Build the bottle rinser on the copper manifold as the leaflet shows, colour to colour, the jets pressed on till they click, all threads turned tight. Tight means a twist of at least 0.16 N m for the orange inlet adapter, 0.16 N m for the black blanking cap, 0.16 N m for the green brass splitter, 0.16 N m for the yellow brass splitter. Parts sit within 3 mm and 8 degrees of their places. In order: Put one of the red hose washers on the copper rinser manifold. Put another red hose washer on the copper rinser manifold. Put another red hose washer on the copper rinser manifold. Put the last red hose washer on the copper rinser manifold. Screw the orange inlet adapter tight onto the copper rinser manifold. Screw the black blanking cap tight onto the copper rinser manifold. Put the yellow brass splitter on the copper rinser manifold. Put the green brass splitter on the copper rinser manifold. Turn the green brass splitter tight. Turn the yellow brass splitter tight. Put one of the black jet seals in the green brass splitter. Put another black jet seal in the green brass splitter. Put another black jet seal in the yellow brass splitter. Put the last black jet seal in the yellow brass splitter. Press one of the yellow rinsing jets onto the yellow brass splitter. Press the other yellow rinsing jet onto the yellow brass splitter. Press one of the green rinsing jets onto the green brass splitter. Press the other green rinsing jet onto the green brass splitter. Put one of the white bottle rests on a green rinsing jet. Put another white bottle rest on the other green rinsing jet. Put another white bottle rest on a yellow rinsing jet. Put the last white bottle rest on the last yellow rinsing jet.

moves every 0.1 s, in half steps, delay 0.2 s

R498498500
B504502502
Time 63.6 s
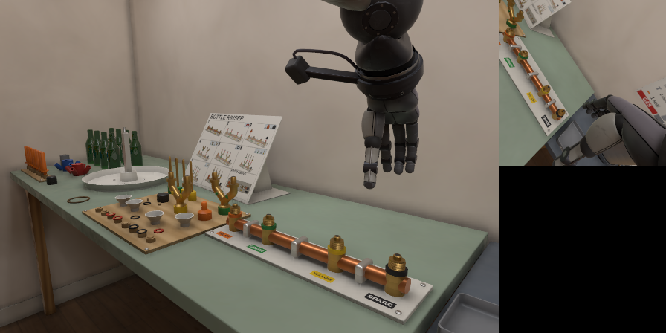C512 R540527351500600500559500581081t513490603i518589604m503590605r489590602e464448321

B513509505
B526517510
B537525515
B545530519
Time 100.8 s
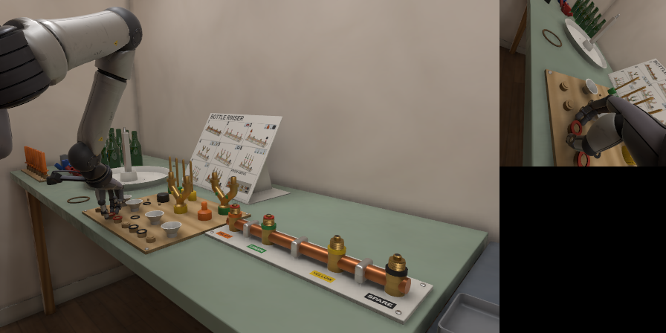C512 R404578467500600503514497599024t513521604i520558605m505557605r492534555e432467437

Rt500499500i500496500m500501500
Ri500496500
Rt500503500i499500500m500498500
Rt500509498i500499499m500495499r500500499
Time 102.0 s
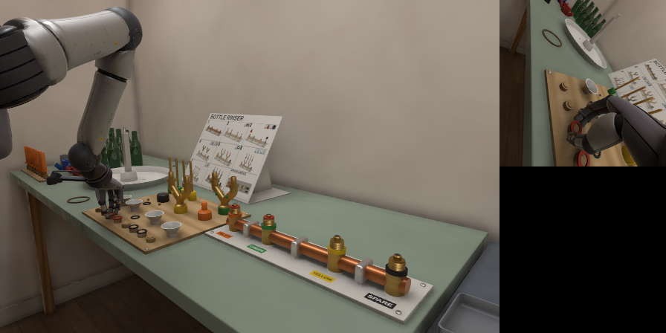C512 R404578467500600503515497599017t513523604i520553605m505553605r492534551e432467437

R500482500r500501498
R500466500t500510498i500495499r500501498
R498452500
R508442496500502498500r500501499
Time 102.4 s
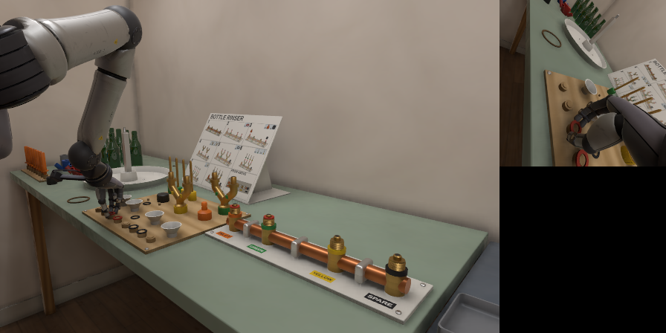C512 R404577467500600503515497599017t513523604i520553605m506553606r492534549e432466436

R528436490498504498500
R556438481500510500500t501511497r500501499
R586448471500514500500r500501499
R607460464500518500500e571460431
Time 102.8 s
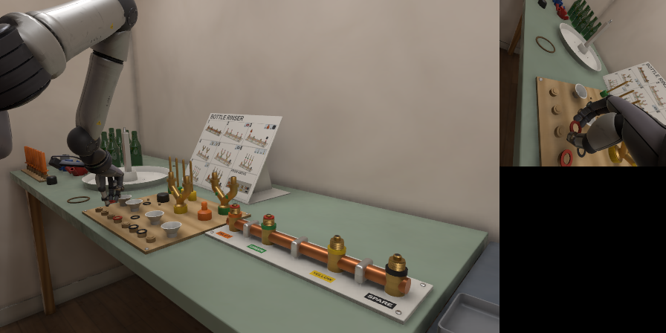C512 R406568467501600503516497599017t513523605i520553605m506553606r492535548e431457432

R615470460498518500500m499494497
R617476456498520500500t501511497i499495498m499493497
R617482454500522500500
R617484452500526500500m500494498
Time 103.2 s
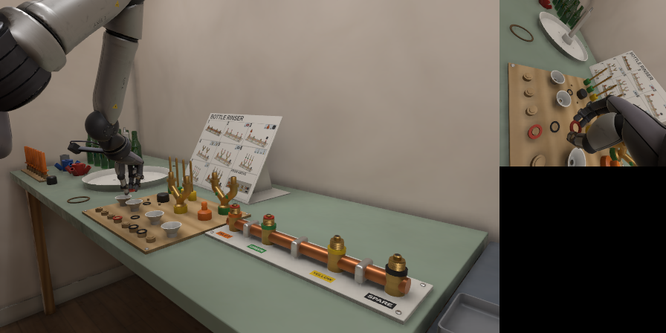C512 R424560461501600503525497597017t513524604i520553605m505553606r492536547e443448420

R617486450500528498500
R615488448498528498500
R613488448498528498500
R613488446500528500500
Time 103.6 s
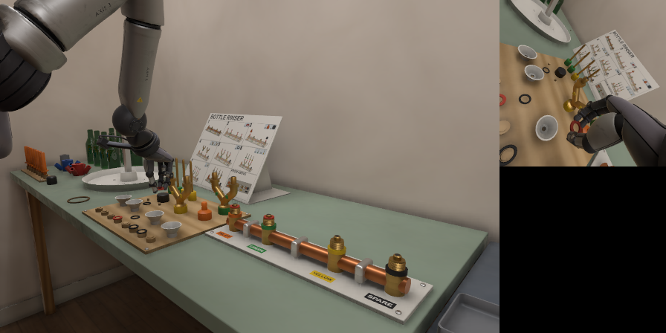C512 R445557452501600503539497592016t513524605i520552605m505553605r492536547e453445405

R613490444500528500500
R613492442500530500500e523498430
R611492442498530498500e517500438
R609490440498530498500e513500444
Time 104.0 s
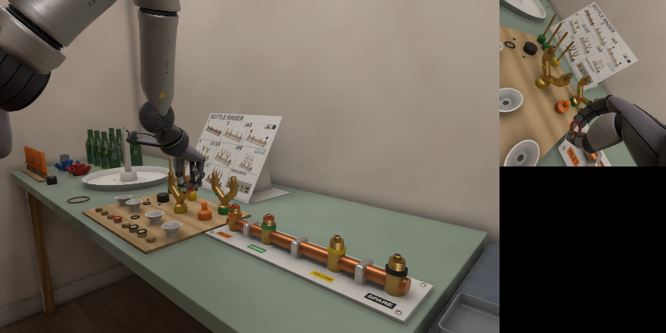C512 R466555442501600503554497584016t513524605i520552605m505553605r492536547e459444391

R609492438498530498500e509502452
R609492436500530500500
R609494436500530500500
R607494434500528500500
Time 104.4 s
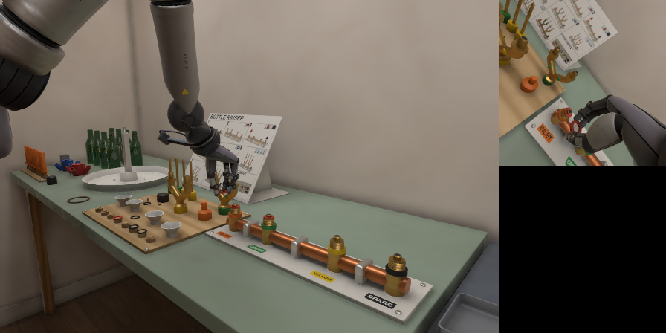C512 R486554431502600502569498572016t513524605i520552605m505553605r492536547e462444381

R605494432498528498500
R605496430498526498500
R603498428498524498500
R603502426500522500500
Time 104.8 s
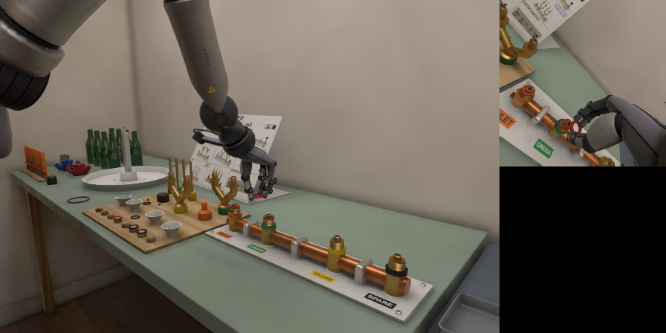C512 R506553419501600502581498559016t513524605i520552605m505553605r492536547e464446374

R601506424500522500500
R595514425500520500500
R587524427498518498500
R569532439498514498500
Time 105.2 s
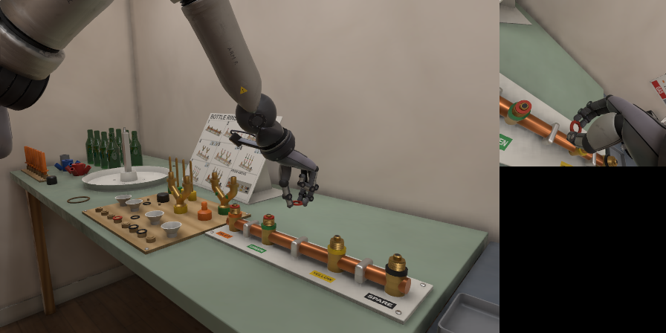C512 R525554406501600501588498547016t513524605i520552605m505553605r492536547e467450369

R545538459500510498500
R520532480
R506518492
hold
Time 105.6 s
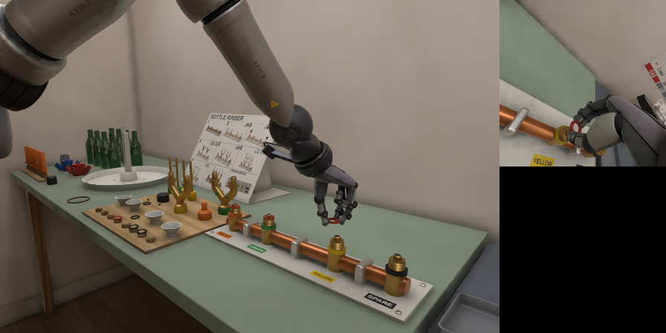C512 R538559395502600501592498538016t513524605i520552605m505553605r492536547e472459365

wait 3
R498498502
hold
R496498504
hold
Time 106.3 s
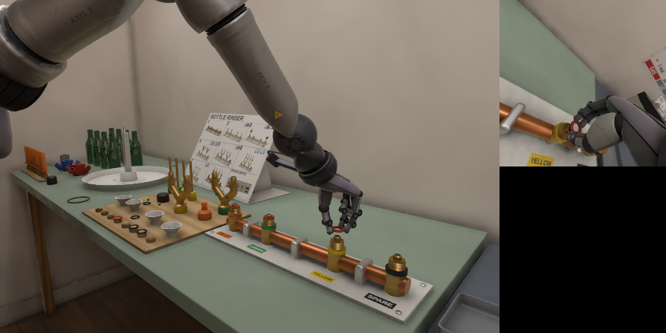C512 R539562394502600501593498537016t513524605i520552605m505553605r492536547e473461364

hold
R498498500
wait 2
R498506500498500502500
R500514500498500506500
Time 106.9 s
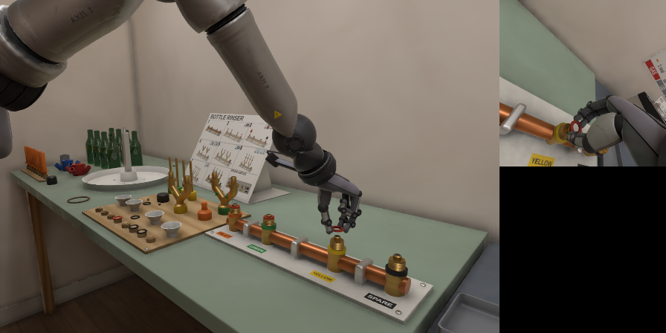C512 R539562394502600501593498538016t513524605i520552605m505553605r492536547e473461364

R500518500
R500516500
R498514500
R498510500
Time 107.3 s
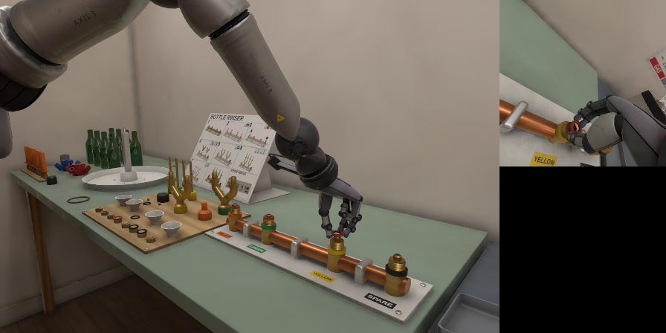C512 R539564394499600500593501538016t513524605i520552605m505553605r492536547e474463366

hold
hold
Rt500509498i499496499m500496499
Rt500503500i500499500m500499500
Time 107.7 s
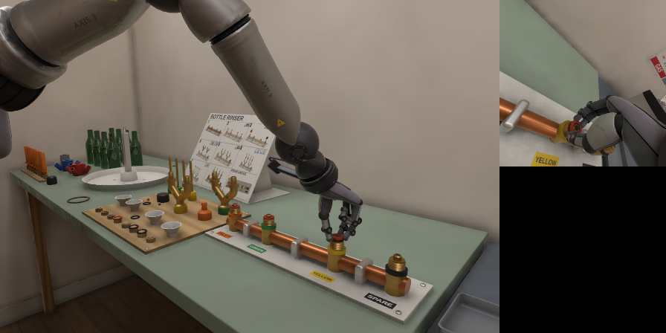C512 R539565394500600500593500538016t514523605i520552605m505552605r492536547e474464366

Rt500499500i500501500m500501500
Rt500498500i500502500m500503500
Rt500497500i500504500m500504501
Rt500496500i500505500m500505501
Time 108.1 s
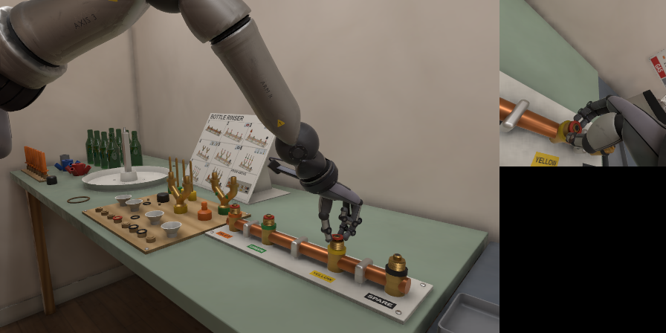C512 R539565394500600500593500538019t513521605i521553605m505552604r492536547e474464366

Rt500495499i500507500m500509500r500499504
Rt500497499m500507500
Rt499499500r500500505
Rr500499505
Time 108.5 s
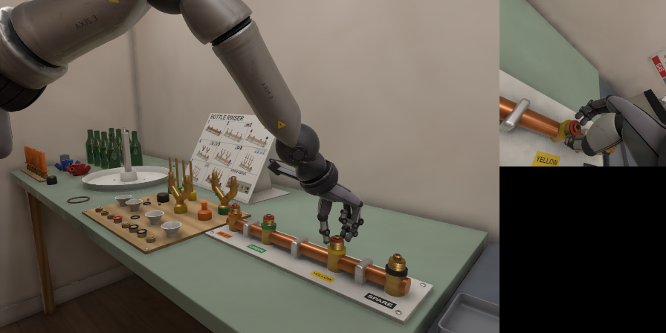C512 R539566394499600500593501538030t513517605i520559605m505560605r492535548e474465365

hold
Rr500499503
hold
hold
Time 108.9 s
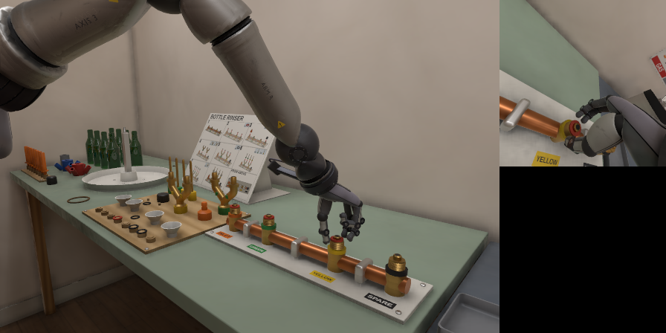C512 R539566394499600500593501538033t512517605i520561605m505562605r492534555e474464366

R498486500t500499500i499501500
R498474500
R498454500
R494442504
R480436516500496500500
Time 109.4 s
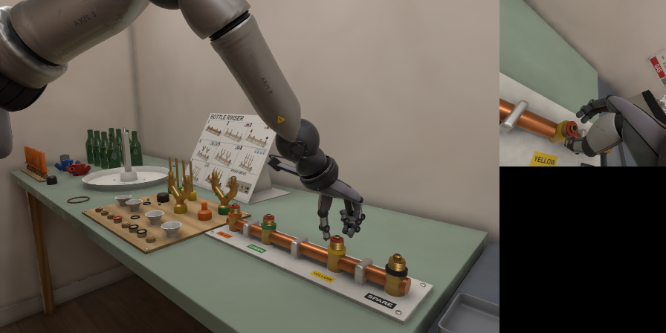C512 R539563394500600500593500538034t512516605i520562605m505562605r492534555e474463366

R461438533500492500500
R435454553500488500500
R415470567498484500500
R403488574500480500500
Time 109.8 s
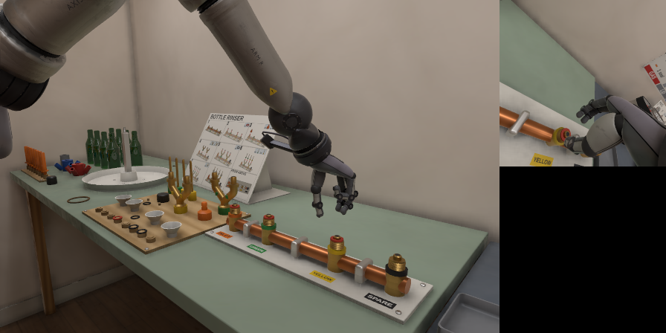C512 R535553397500600500591500540034t512516605i519562605m505562605r492534555e470454367

R397500576500476500500
R395508574500474500500
R393510570500474500500
R391512568500472500500e494492514
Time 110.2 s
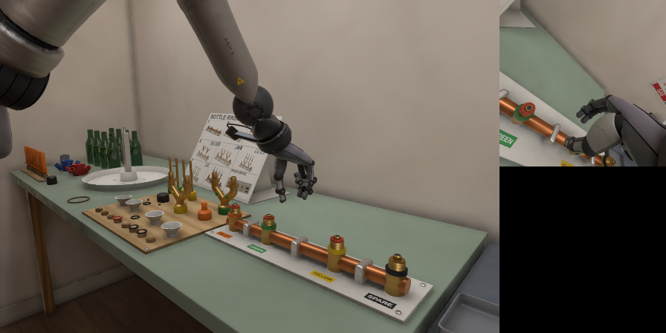C512 R518551410500600500586500552034t512516605i519562605m505562605r492534555e464447371

R389514566502470500500e498498514
R389516564502470500500e502502518
R387516562502470500500e502504528
R387516560500468500500e503506534
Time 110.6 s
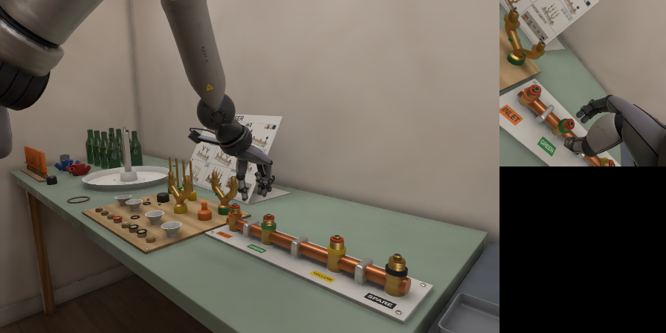C512 R499553423501600500575499566034t512516605i519562605m505562605r492534555e463444375

R387516558500468500500
R385516558502468500500
R385518556502468500500
R383518554502468500500
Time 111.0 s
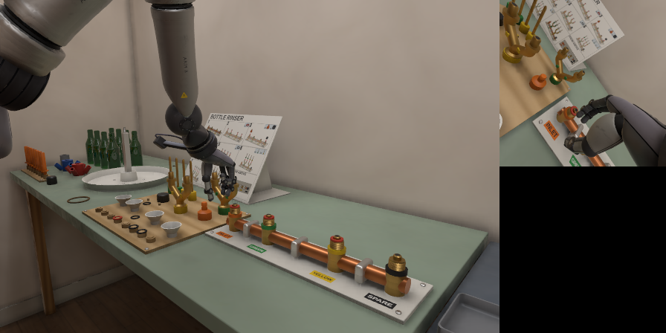C512 R479556433501600500561499579034t512516605i519562605m505562605r492534555e463445382

R383518552502468500500
R381518550502470500500
R381520548502472500500
R381520546500472500500
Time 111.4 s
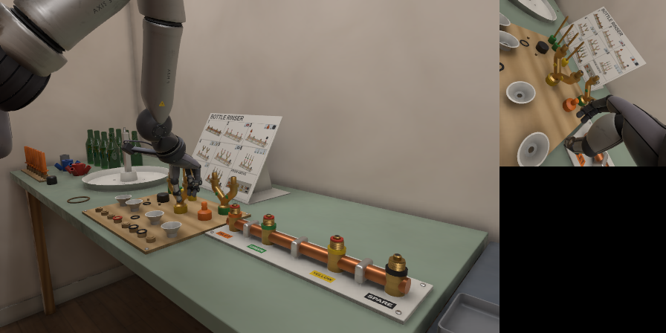C512 R458560443501600501544498590034t512516605i519562605m505562605r492534555e462448393

R379520544500474502500e467528581
R379520542502474502500
R379522540502476502500
R383524536502480500500
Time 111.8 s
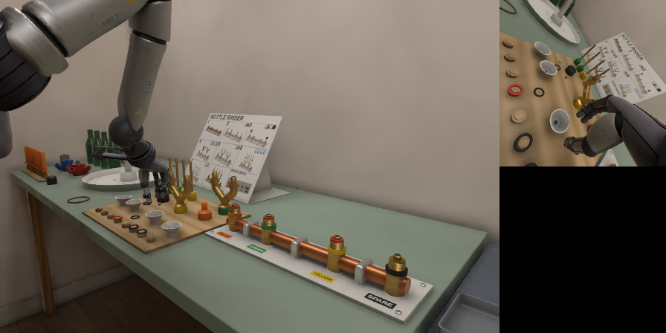C512 R437563452501600502529498596034t512516605i519562605m505562605r492534555e457451409

R391526532502484500500
R416526523500488500500
R442524515500492500500
R470516508
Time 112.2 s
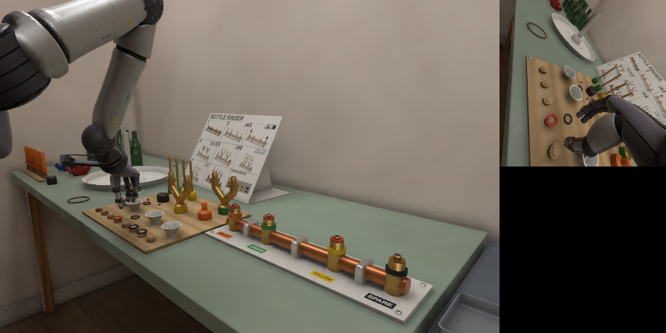C512 R417568458501600503517497598034t512516605i519562605m505562605r492534555e447457424

R488508504502498500500
hold
hold
hold
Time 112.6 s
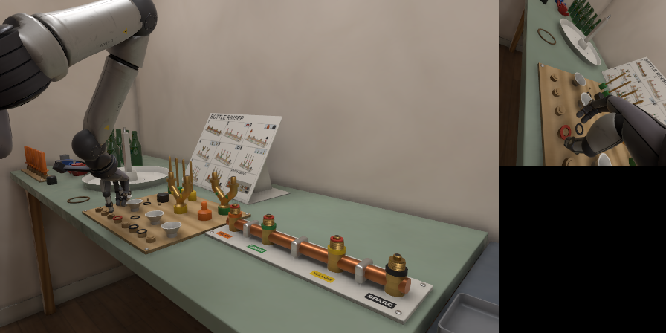C512 R411571460501600503515497599034t512516605i519562605m505562605r492534555e442461429

hold
hold
R500500498
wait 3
R498512500
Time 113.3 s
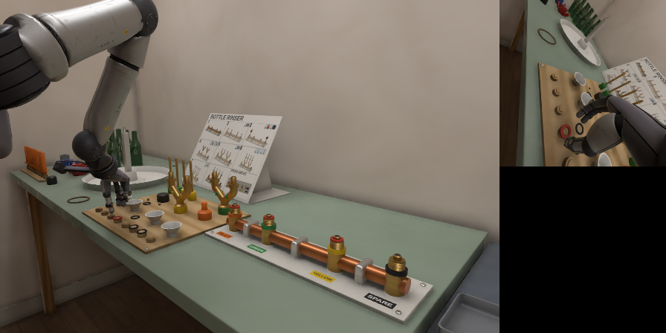C512 R412571459501600503514497599034t512516605i519562605m505562605r492534555e443462429

R498526500
R498532500
R500530500
R498522500
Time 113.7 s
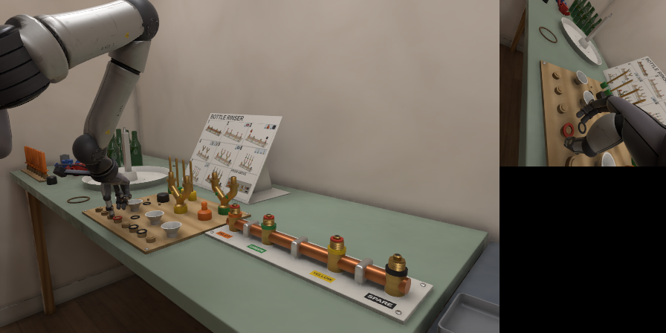C512 R412574459501600503514497599034t512516605i519562605m505562605r492534555e443464430

R498516500
R498508500
hold
hold
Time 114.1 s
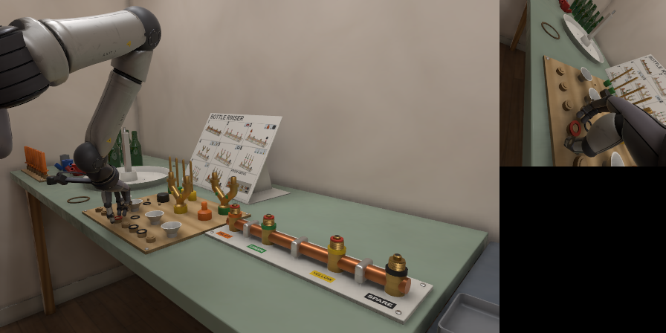C512 R412578459501600503515497599034t512516605i519562605m505562605r492534555e443468432

hold
Rt500506500i500496500m500495500
R500500500
Rt500506500i500496500m500495500
Rt500506500i500496500m500495500
R498500500t500505500i500496500m500495500
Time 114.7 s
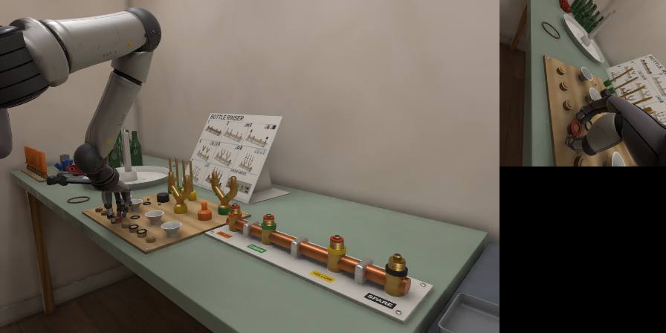C512 R412578459501600503514497599027t512520605i519560605m505559605r492534555e443469432

Rt500505500i500496500m500495500
Rt500500499i500495500m501500500
Rt500505498i500499499m500499499
Rt501510497i500498499m500497498r500500498
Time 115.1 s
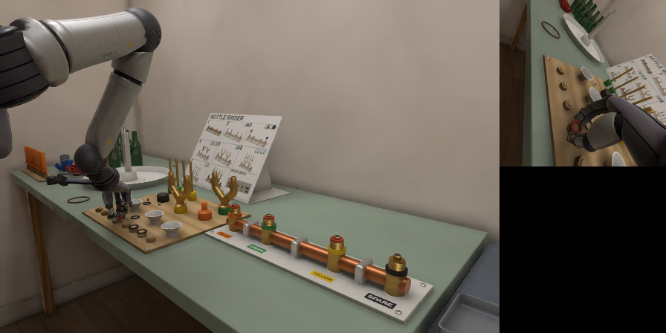C512 R412578460501600503515497599019t512524605i520556605m505554606r492534555e443469433

Rt501513497i500498499m500495498
Rt501509498m500496499r500500498
Rr500500498
Ri499496499r500500498
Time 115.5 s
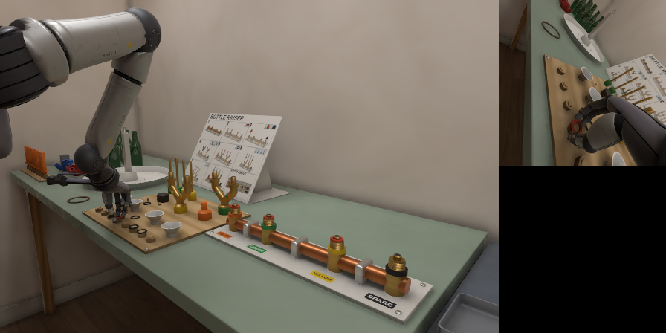C512 R412578459501600503515497599017t512525604i520555605m505554605r492534554e443469433

Rr500500498
Rt501509498r500500498
Rr500500498
Rm500495498r500500498
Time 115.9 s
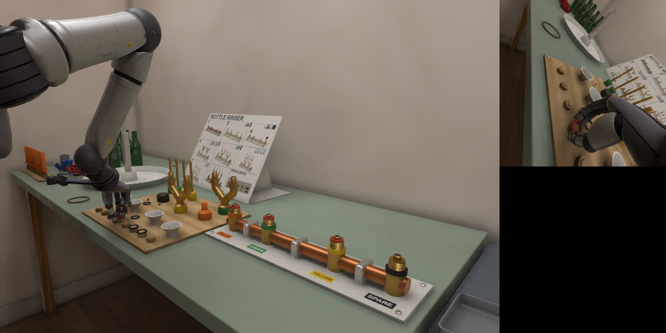C512 R412578459501600503514497599017t513525604i520555605m505554605r492534551e443469433

Rr500501498
R498494500t502510497r500501498
R498482500
R498466500t501511497r500501499
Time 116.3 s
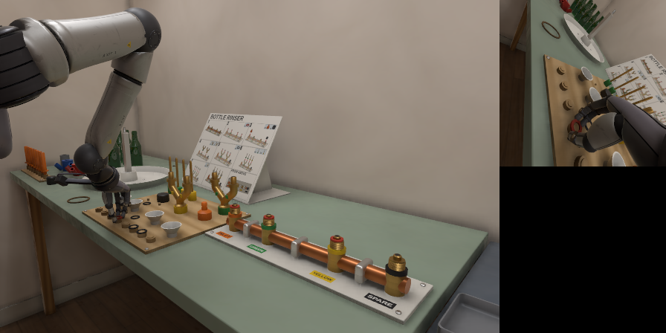C512 R412578459501600503515497599017t512525605i520555605m505554605r492535549e443469433

R498452500i499495499r500501499
R512442496500502500500
R534438493500506500500e523438450
R564442483498510500500
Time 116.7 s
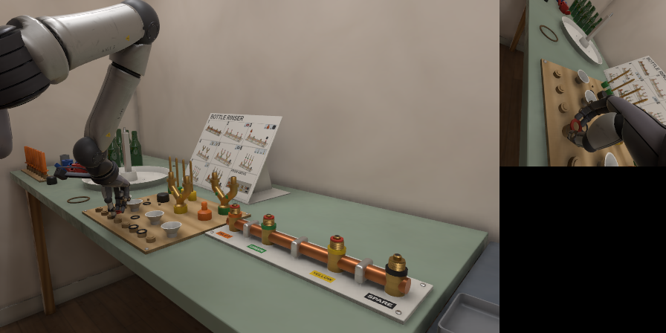C512 R412573460501600503514497599017t514525604i520556605m505554605r492536547e442464431

R594452475500516500500
R614462470500520500500
R623472466500522500500
R623478462498524500500
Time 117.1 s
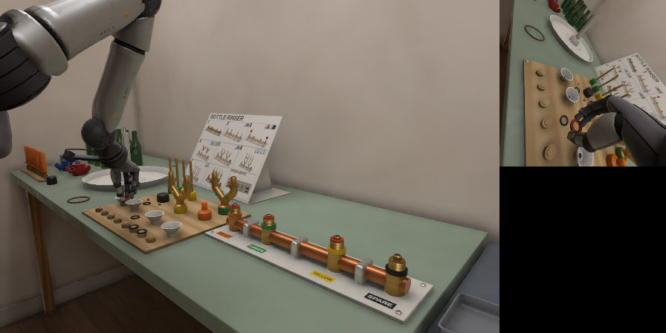C512 R422563457501600503520497598017t513525604i520556605m505554605r492536547e448453420

R623482458498526500500
R623484456500528500500
R623486454500530500500
R621488452500532498500e525492420
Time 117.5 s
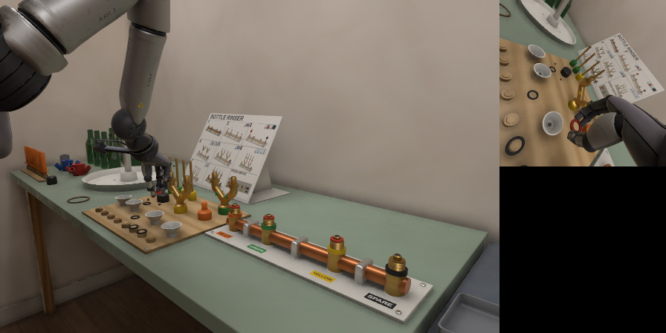C512 R444559450501600503534497594017t513525604i520556605m505554605r492536547e457448404

R621488450498532498500
R619488448498532498500
R619488446498534500500
R617490444500534500500
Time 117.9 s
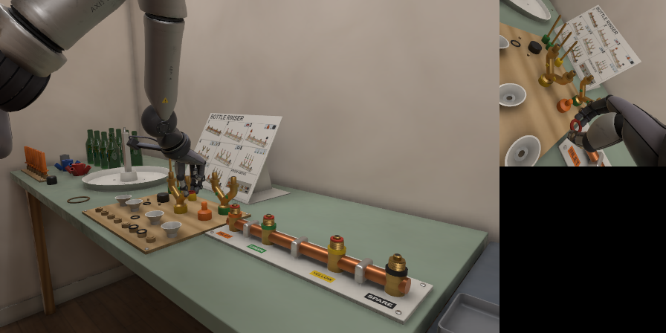C512 R466557442501600503551497586017t513525604i520556605m505554605r492536547e463447388

R615492442500536500500
R615492440500534498500
R615492436498534498500
R613492434498534498500
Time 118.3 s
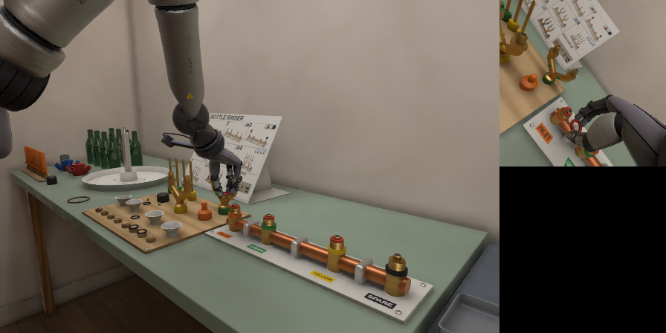C512 R488555432501600502568498573017t513525604i520556605m505554605r492536547e464446379

R611492432500536500500
R609492430500534500500
R607492426500534498500
R605494424498532498500
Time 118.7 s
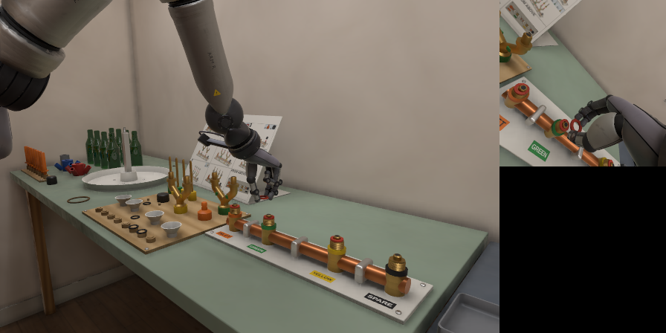C512 R509554420501600501582498557017t513525604i520556605m505554605r492536547e465447375

R603496420498530498500
R601496418498530500500t499510497i499494498
R599498414500528500500
R595500411500526498500
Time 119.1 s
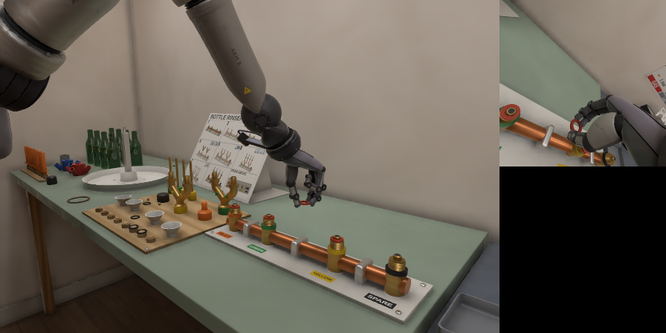C512 R528553406502600501592498540017t513525604i520556605m505554605r492536547e467451373

R591506407500524498500
R585512407500522498500
R577524407498520498500
R559532421498516498500
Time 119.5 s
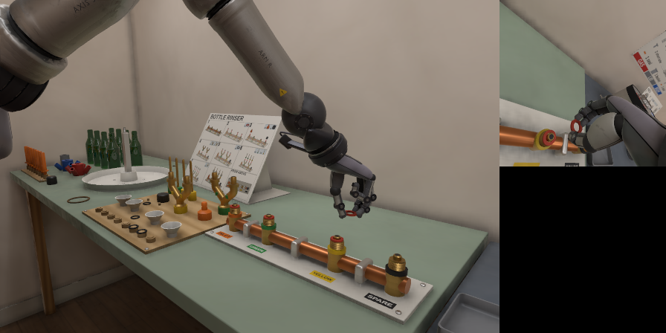C512 R546554390502600501597498524017t512525604i520555605m505554605r492536547e472458371

R537538447500512500500
R516532472
R504518490500504498500
hold
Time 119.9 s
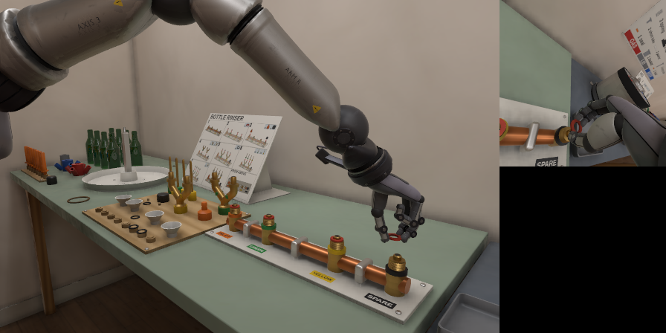C512 R558559376501600500599499514017t512525604i520555605m505554605r492536547e476469368

Rt502511497i499496499
hold
hold
hold
